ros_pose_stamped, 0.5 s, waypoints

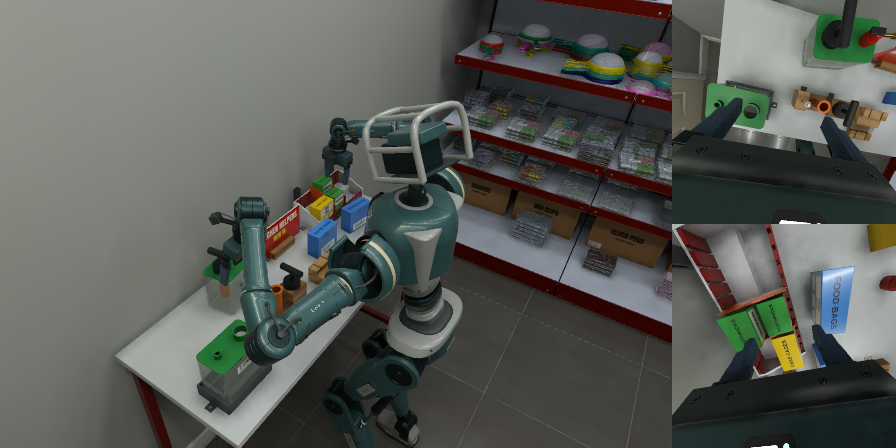R 492 -335 186, 1 0 -100, -100 6 -1, 76. L 324 361 323, 26 0 -97, 1 -100 0, 110. Base. Camera -382 1009 1170, 43 -67 -60, -83 -56 3
right_pose: {position: {x: 0.4920, y: -0.3351, z: 0.1857}, orientation: {x: -0.684, y: 0.730, z: -0.005, w: 0.002}}
right_gripper: {position: 0.0759}
left_pose: {position: {x: 0.3238, y: 0.3611, z: 0.3226}, orientation: {x: -0.992, y: -0.007, z: -0.129, w: 0.001}}
left_gripper: {position: 0.1100}
base: {forward: 0.0000, left: 0.0000, turn_left: 0.000}

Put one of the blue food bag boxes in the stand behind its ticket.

right_pose: {position: {x: 0.3990, y: -0.3228, z: 0.1329}, orientation: {x: -0.650, y: 0.760, z: -0.003, w: 0.003}}
left_pose: {position: {x: 0.3238, y: 0.3612, z: 0.3226}, orientation: {x: -0.992, y: -0.007, z: -0.129, w: 0.001}}
base: {forward: 0.0000, left: 0.0001, turn_left: 0.000}
